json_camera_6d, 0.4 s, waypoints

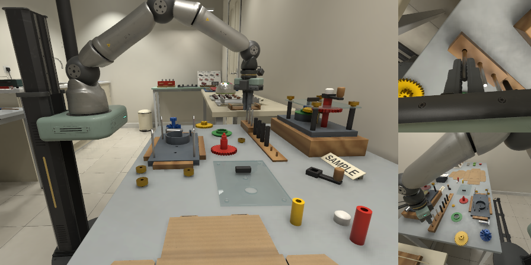R 203 -106 873, 2 96 28, 75 18 -64, 7. Base. Camera 1029, -1 -96 -28
{"arm": {"position": [0.203, -0.106, 0.873], "rotation": [0.666, -0.218, 0.713, 0.745, 0.176, -0.643], "gripper": 0.007}, "base": [0.000, 0.000, 0.000]}

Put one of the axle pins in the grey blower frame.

{"arm": {"position": [0.162, -0.153, 0.824], "rotation": [0.666, -0.218, 0.713, 0.745, 0.176, -0.643], "gripper": 0.000}, "base": [0.000, 0.000, 0.000]}
